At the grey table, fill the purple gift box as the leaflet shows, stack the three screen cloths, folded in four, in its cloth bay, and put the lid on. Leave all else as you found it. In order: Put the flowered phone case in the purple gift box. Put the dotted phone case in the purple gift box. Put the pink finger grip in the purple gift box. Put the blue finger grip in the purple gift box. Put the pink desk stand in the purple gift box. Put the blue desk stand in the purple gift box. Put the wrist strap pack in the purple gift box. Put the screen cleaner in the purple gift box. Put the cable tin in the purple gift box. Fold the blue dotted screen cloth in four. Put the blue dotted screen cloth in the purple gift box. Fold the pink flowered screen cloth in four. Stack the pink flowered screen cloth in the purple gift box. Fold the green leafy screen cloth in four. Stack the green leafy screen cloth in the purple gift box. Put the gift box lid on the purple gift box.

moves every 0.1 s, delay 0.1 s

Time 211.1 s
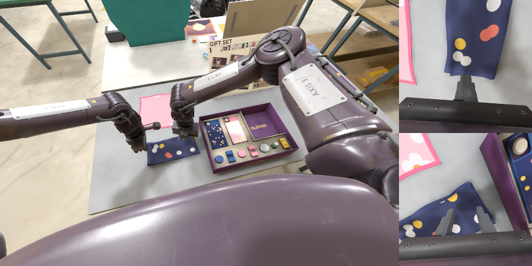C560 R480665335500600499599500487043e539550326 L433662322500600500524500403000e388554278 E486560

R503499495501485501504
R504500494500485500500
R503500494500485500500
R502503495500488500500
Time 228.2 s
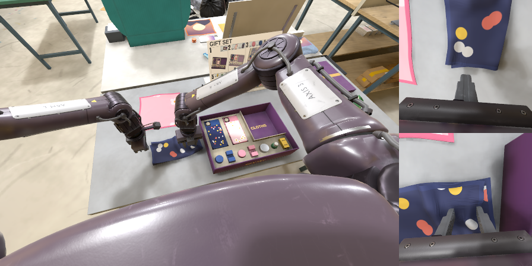C560 R483672332500600500597500524042e540554326 L433663322500600499524500403000e389553278 E486560

hold
hold
hold
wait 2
R501500499500500500507
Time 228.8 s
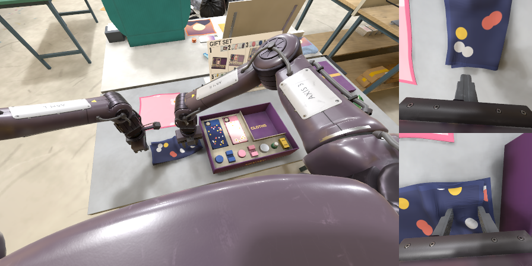C560 R483672332500600499597500524048e540554326 L433663322500600499524499403000e389553278 E486560

R502500499
hold
hold
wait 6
R502493500501500501503
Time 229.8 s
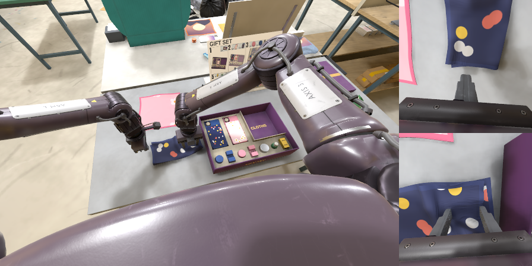C560 R483672332501600499597500524055e540554326 L433663322500600499524499403000e389553278 E486560

R503488501
R502490500
hold
R500499499
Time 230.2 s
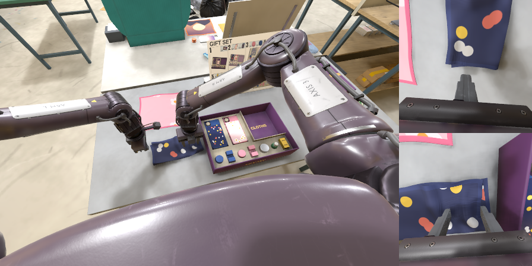C560 R484669332500600500597500524058e542552326 L433663322500600499524499403000e389553278 E486560

hold
hold
hold
R505502501500501502503
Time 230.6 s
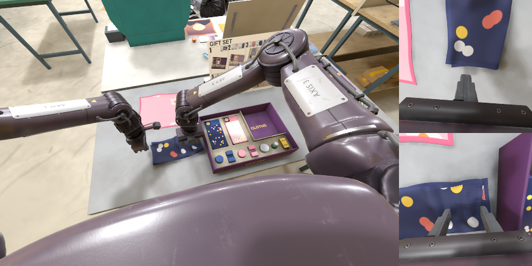C560 R484669332500600500597500524058e542552326 L433663322500600499524499403000e389553278 E486560

R509504503499501503500
R508503502
hold
R500499499
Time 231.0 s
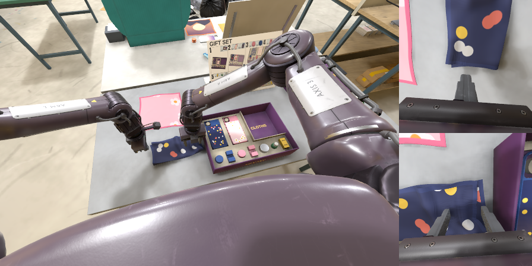C560 R486670333497600499597503523061e545553326 L433663322500600499524499403000e388553278 E486560

hold
hold
hold
hold
R501501499
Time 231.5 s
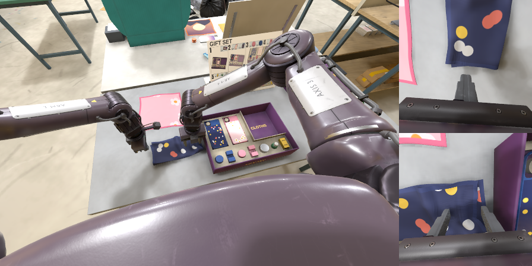C560 R486670333497600499597503523061e545553326 L433663322500600499524499403000e389553278 E486560

R501504499
R500506499
R500505499
hold
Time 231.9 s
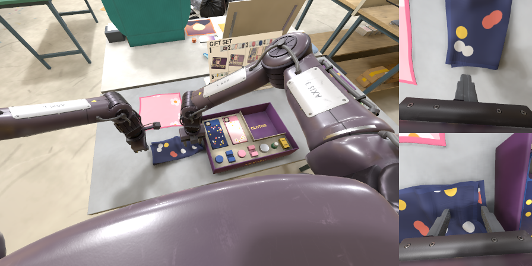C560 R486672333497600499597503523061e544554326 L433663322500600499524499403000e389553278 E486560

hold
R501502499
hold
hold
hold
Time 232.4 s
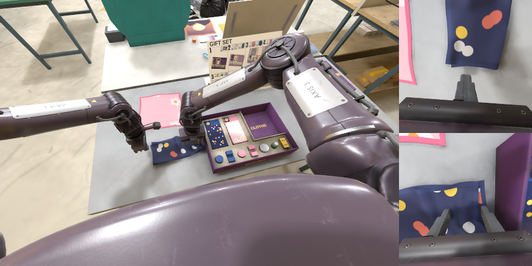C560 R486672333498600500597502523061e544554326 L433663322500600500524500403000e389553279 E486560

R501502499500500501492
hold
R500502499500500501490
hold
R499502498500500501490
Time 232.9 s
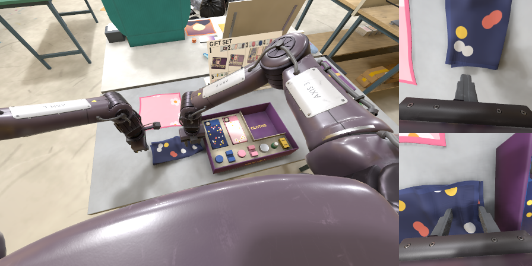C560 R486672334498600500597502523051e544554326 L433663322500600499524500403000e389553279 E486560

hold
R499501497499500501493
R499501498
R499502498500500501495
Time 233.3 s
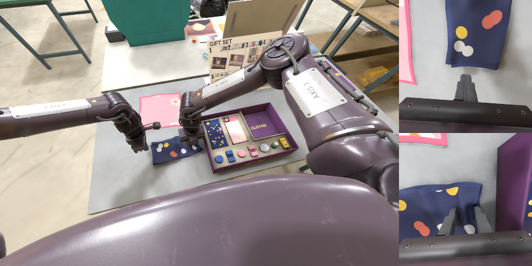C560 R485672333497600500597503524035e544554326 L433663322500600499524499403000e389553279 E486560

R499502498
R499502498500500500493
R499502498
R499502498499500501494
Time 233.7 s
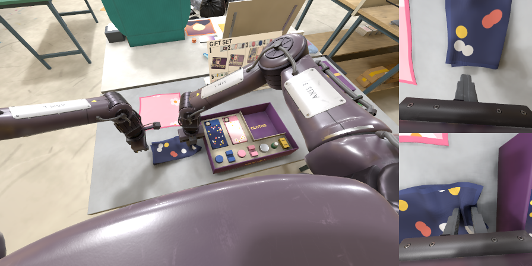C560 R485673333498600500597502524023e543554326 L433663322500600500524500403000e388553279 E486560

R499502498
R499502498500500501493
R498502498
R498502498500500500497
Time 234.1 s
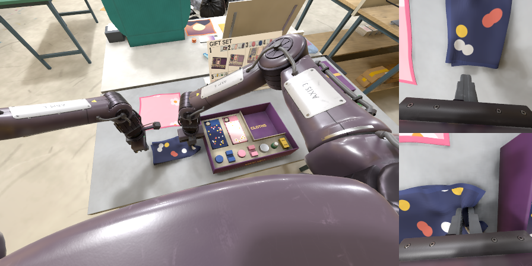C560 R484673333497600500597503524011e543555326 L433663322500600500524500403000e388553279 E486560

hold
R499502498500500501495
hold
hold
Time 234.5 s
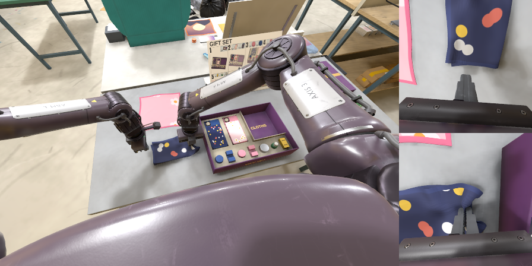C560 R484673333497600500597503523003e542555326 L433663322500600499524500403000e389553279 E486560

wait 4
R501501498
hold
R500502498
hold
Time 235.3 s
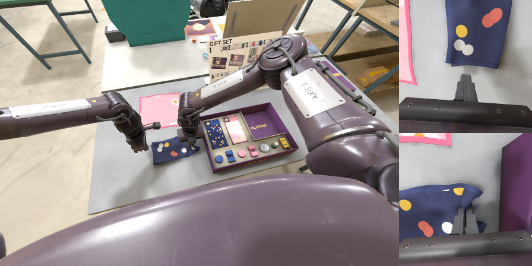C560 R484673333497600500597503523003e543555326 L433663322500600499524499403000e389553279 E486560

hold
R499496497
R498490497499499499500
R496484498
R495479497500500499500
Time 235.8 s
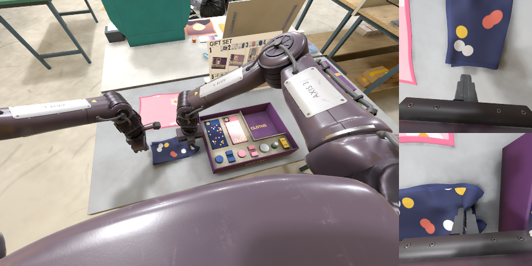C560 R483671332497600500597503524003e542553326 L433663322500600499524499403000e389553278 E486560

R495476496500500499500
R495477496500500498500
R496483497
R497489498
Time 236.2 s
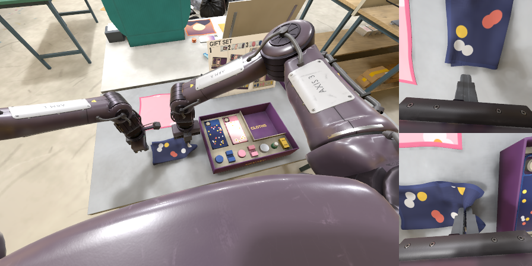C560 R480660331500600500597500524003e541548326 L433663322500600500524500403000e388553278 E486560

hold
hold
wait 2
R501499499
hold
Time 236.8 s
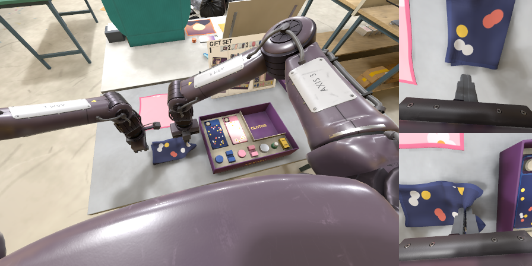C560 R480658331500600499597500524003e541547326 L433663322500600499524499403000e389553278 E486560

R500495499
R497488498
R495481498
R493475497
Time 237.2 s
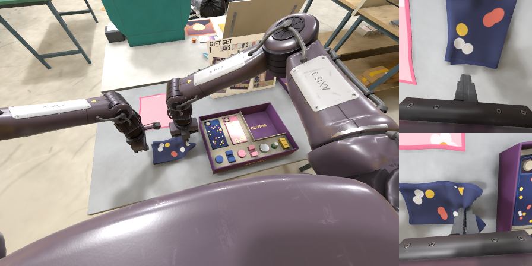C560 R479655331500600499597500524003e541545326 L433663322500600499524499403000e389553278 E486560

R492471497e495483498
R492470497
R493469497
R495468498
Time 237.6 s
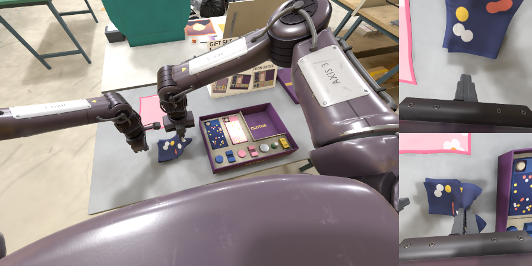C560 R475643330500600500597500524003e540539325 L433663322500600499524499403000e389553278 E486560

R498468500
R501468500
R504468501
R506467502
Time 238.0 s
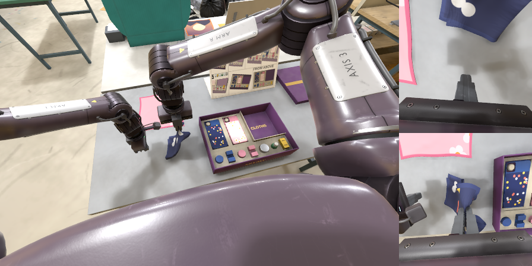C560 R474630330500600500597500524003e542531324 L433663322500600499524499403000e389553278 E486560

R507467502e507482495
R507468502e505474491
R506470502e503473490
R506473502
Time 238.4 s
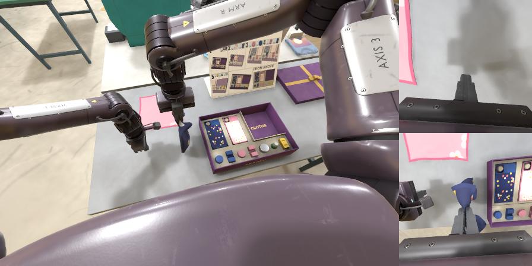C560 R476616331500600500597500524003e546522321 L433663322500600499524499403000e389553278 E486560

R505477501
R504483501e501489494
R503489500e498490495
hold
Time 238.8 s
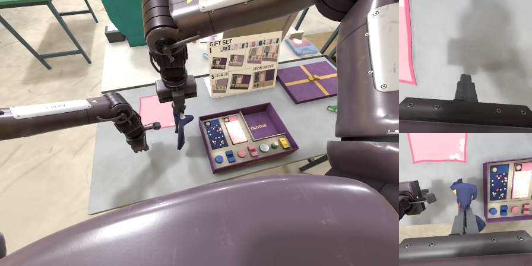C560 R478605332500600499597500524003e548514318 L433663322500600499524499403000e389553278 E486560

hold
hold
hold
hold
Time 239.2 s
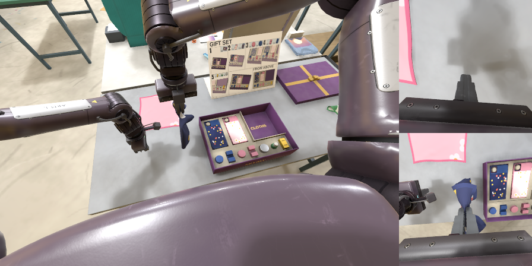C560 R478605332500600499597500524003e548513318 L433663322500600499524499403000e389553279 E486560

hold
hold
hold
hold
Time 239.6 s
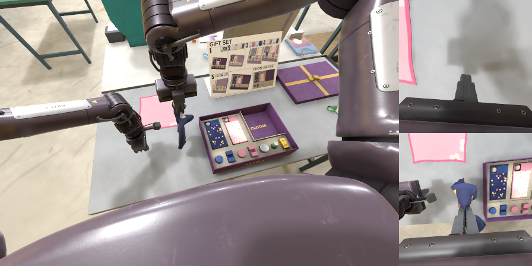C560 R478605332500600499597500524003e548513318 L433663322500600499524499403000e389553279 E486560

hold
hold
hold
hold
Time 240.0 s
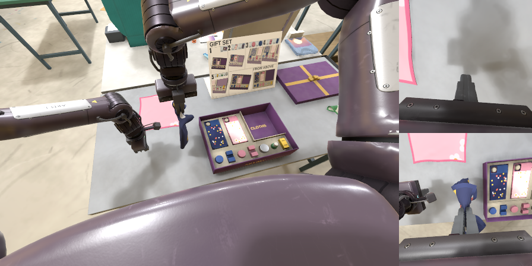C560 R478605332500600499597500524003e548513318 L433663322500600499524499403000e389553279 E486560

hold
hold
hold
hold
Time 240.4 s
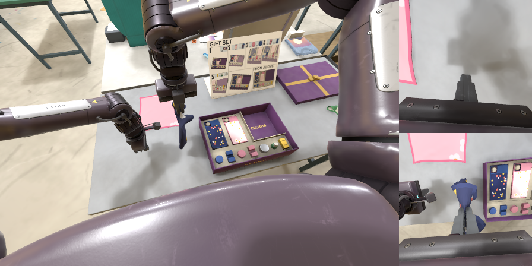C560 R478605332500600499597500524003e548513318 L433663322500600499524499403000e389553279 E486560

hold
hold
hold
hold
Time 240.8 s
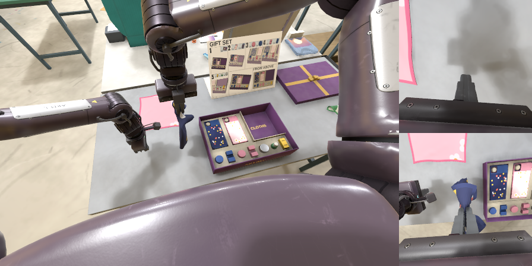C560 R478605332500600499597500524003e548513318 L433663322500600499524499403000e389553279 E486560

hold
hold
hold
hold
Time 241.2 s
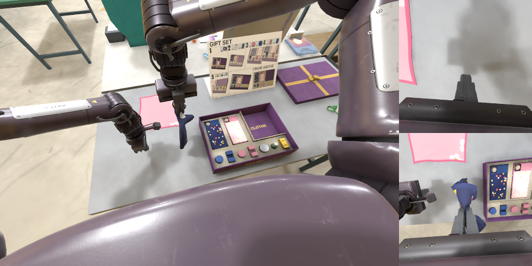C560 R478605332500600499597500524003e548513318 L433663322500600499524499403000e389553279 E486560

hold
hold
hold
hold
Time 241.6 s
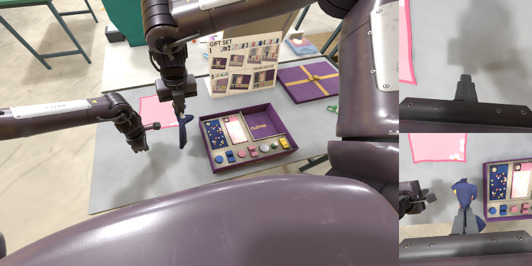C560 R478605332500600499597500524003e548513318 L433663322500600499524499403000e389553279 E486560

hold
hold
R505493501
R510486502
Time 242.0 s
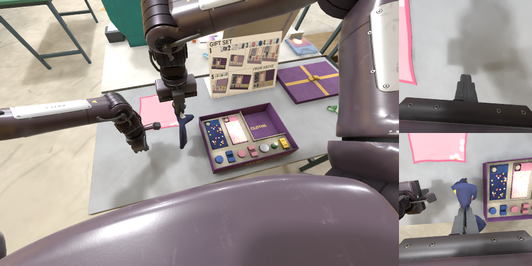C560 R478605332500600499597500524003e548513318 L433663322500600499524499403000e389553279 E486560

R516483503
R521484504e514487491
R526489506e517485489
R531495507e521493492
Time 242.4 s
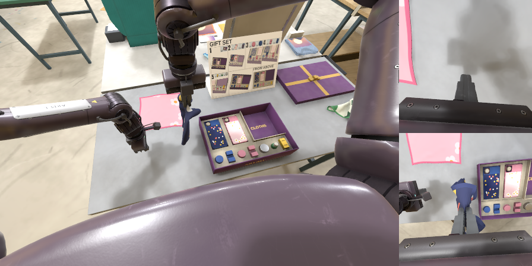C560 R485598335500600500597500524003e554509315 L433663322500600499524499403000e389553278 E486560

R533498508e523500495
R533500508e523502496
R533500508e522502495
R533499507
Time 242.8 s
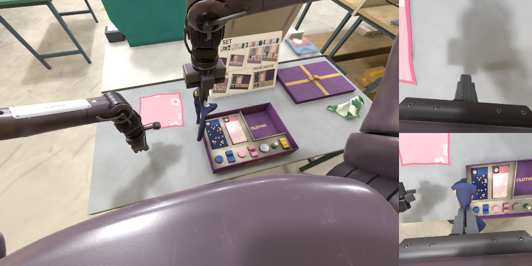C560 R499598339500600499597501524003e565507311 L433663322500600499524499403000e388553278 E486560

R533499507
R532499508
R533500507
R532500507
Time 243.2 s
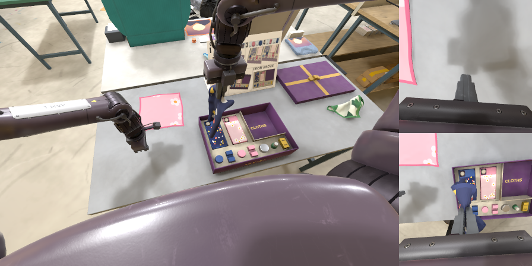C560 R514597343500600499597501524003e577509308 L433663322500600499524500403000e388553279 E486560

R532499508
R533499508e515502492
R532499508e514501491
R531499507
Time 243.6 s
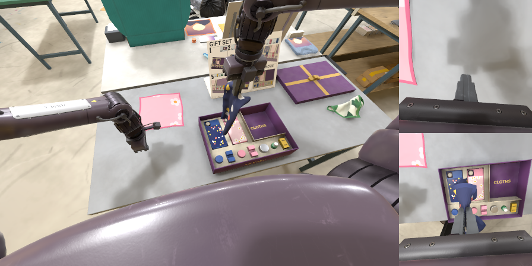C560 R528598347500600499597501524003e586511304 L433663322500600499524499403000e388553278 E486560

R532500507
R532500508
R532500508
R532500507
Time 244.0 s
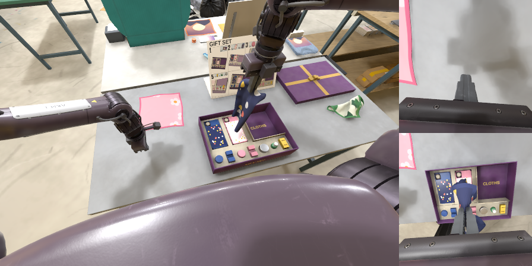C560 R542598351499600499597501524003e594513299 L433663322500600499524499403000e388553279 E486560

R531500507
R531501507
R531501507
R532501507
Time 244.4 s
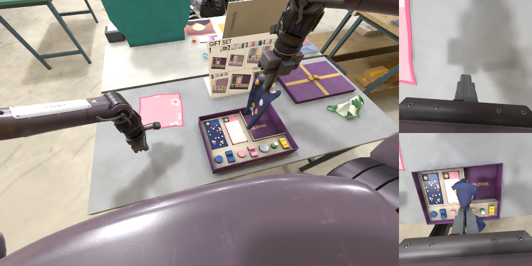C560 R557598354499600499597501524003e599517296 L433663322500600499524499403000e388553279 E486560

R532502507
R531502507
R530504506
R529506506
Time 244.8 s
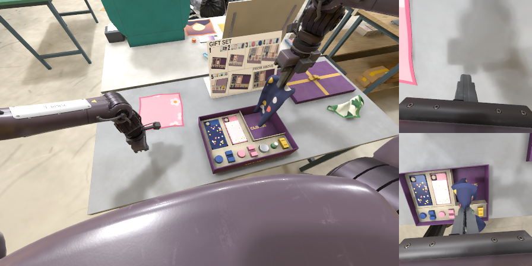C560 R571600358499600499597501524003e603520293 L433663322500600499524499403000e388553278 E486560

R528510506
R526515505
R523519504
R520521504
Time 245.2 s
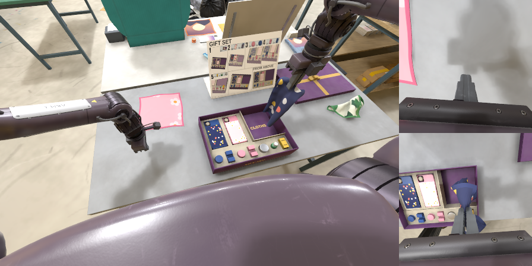C560 R583606361500600499597501524003e606524292 L433663322500600499524499403000e388553279 E486560

R513522502e501513506
R507521500e502516505
R504518499e501512504
R501513499e499508505
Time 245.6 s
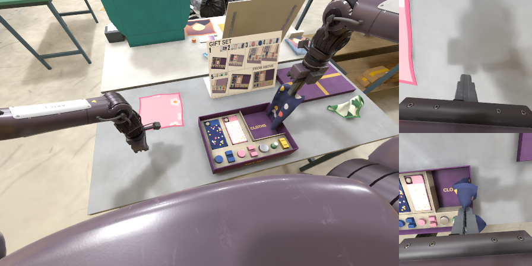C560 R589615363500600499597500524003e607529293 L433663322500600499524500403000e388553278 E486560

hold
R499501498
hold
hold
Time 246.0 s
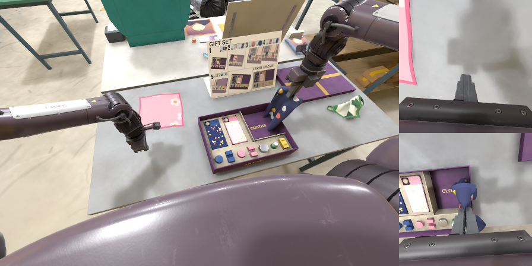C560 R589619363500600499597500524003e608532293 L433663322500600499524500403000e388553278 E486560

hold
hold
hold
R498498498
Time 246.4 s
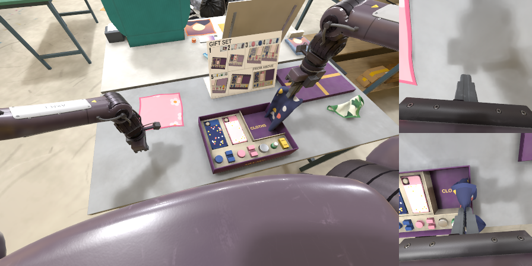C560 R589619363500600499597500524003e608532293 L433663322500600499524499403000e388553278 E486560

hold
R499498498
hold
hold
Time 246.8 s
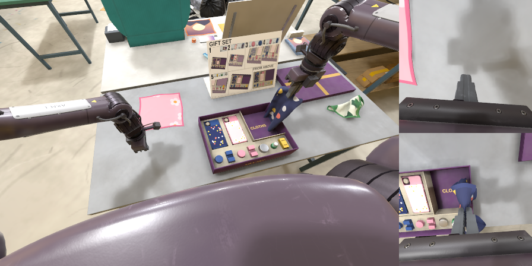C560 R589618363500600499597500524003e608532293 L433663322500600499524499403000e388553278 E486560

hold
hold
hold
hold
